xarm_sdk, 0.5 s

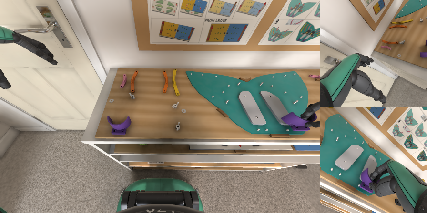R 339 -454 74, 11 -1 -99, 99 -1 11, 0, tips 15 40 123, 23 53 125, 6 53 125, -10 42 56, -22 42 51. L 428 348 190, 0 0 -100, -85 53 0, 96, tips 15 12 123, 21 -106 124, 4 -106 125, -13 -107 122, -28 -104 102. Base. Head 0 43. Camera 169 0 392, 58 0 -82, 0 -100 0
right.set_servo_cartesian([338.6, -453.6, 73.5, 173.9, 0.7, 89.5])
right.set_gripper_position(0)
right.move_thumb(14.6, 39.8, 122.9)
right.move_index(22.8, 53.1, 124.7)
right.move_middle(6.2, 53.4, 124.5)
right.move_ring(-10.1, 42.5, 56.0)
right.move_little(-21.8, 41.5, 51.1)
left.set_servo_cartesian([428.0, 348.4, 190.5, -180.0, 0.3, -122.1])
left.set_gripper_position(850)
left.move_thumb(15.1, 12.0, 123.1)
left.move_index(21.1, -105.7, 124.2)
left.move_middle(4.0, -106.2, 125.3)
left.move_ring(-12.5, -106.9, 121.5)
left.move_little(-28.1, -104.4, 102.2)
base.move(0.0, 0.0, 0.0)
head.move(0.0, 42.8)

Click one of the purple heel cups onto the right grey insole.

right.set_servo_cartesian([339.4, -448.7, 67.1, 173.9, -0.1, 88.3])
right.set_gripper_position(4)
right.move_thumb(21.9, 80.8, 96.4)
right.move_index(18.9, 31.8, 113.5)
right.move_middle(4.1, 32.9, 110.4)
right.move_ring(-10.6, 42.0, 56.5)
right.move_little(-21.2, 40.8, 51.7)
left.set_servo_cartesian([428.5, 348.2, 190.8, -180.0, 0.3, -122.0])
head.move(0.0, 42.7)
